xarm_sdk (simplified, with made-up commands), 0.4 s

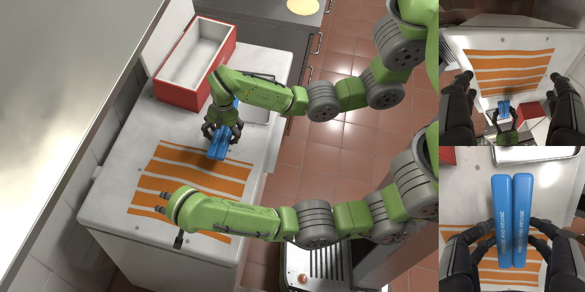R 518 -116 82, 1 -1 -100, -99 13 -2, 53, tips 18 -34 146, 18 36 146, -18 35 146, -18 -35 146. L 575 194 167, 15 -37 -92, 97 -13 22, 126, tips 18 74 147, 18 -74 147, -18 -74 147, -18 74 147. Base. Camera 434 590 1108, 7 -54 -84, -99 -12 -1
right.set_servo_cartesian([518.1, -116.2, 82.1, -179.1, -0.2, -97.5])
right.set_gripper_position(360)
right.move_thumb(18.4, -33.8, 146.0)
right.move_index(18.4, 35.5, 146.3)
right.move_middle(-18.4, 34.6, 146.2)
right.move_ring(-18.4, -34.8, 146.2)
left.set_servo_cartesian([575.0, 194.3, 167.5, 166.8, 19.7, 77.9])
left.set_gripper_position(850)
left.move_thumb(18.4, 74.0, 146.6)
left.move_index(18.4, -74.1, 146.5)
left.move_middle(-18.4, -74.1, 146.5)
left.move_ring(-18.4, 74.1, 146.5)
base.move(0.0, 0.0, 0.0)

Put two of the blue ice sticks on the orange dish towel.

right.set_servo_cartesian([557.8, -24.9, 83.1, -179.2, -0.1, -98.9])
right.set_gripper_position(259)
right.move_thumb(18.4, -8.2, 137.8)
right.move_index(18.4, -2.7, 132.8)
right.move_middle(-18.4, -2.0, 133.0)
right.move_ring(-18.4, 2.1, 133.5)
left.set_servo_cartesian([575.0, 194.5, 167.4, 166.8, 19.8, 77.9])
base.move(-0.1, 0.0, 0.0)
